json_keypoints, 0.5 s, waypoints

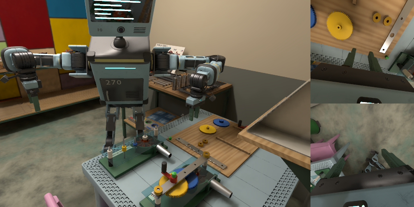R 393 -388 932, 1 0 -100, -81 -58 -1, 110. L 363 397 830, 0 0 -100, 64 -77 0, 37. Base. Camera 1263 96 1308, -91 9 -40, 9 100 2
{"right": {"points": [392.3, -388.4, 1051.6, 446.3, -350.6, 932.1, 340.5, -426.2, 931.2]}, "left": {"points": [363.3, 397.7, 950.5, 381.4, 375.0, 830.5, 344.7, 419.2, 830.4]}, "base": [0.0, 0.0, 0.000]}

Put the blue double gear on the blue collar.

{"right": {"points": [392.4, -388.3, 1051.5, 446.3, -350.7, 931.9, 340.6, -426.3, 931.1]}, "left": {"points": [280.2, 569.3, 921.2, 298.9, 547.6, 801.2, 260.8, 590.5, 801.2]}, "base": [-0.1, 0.1, 0.000]}
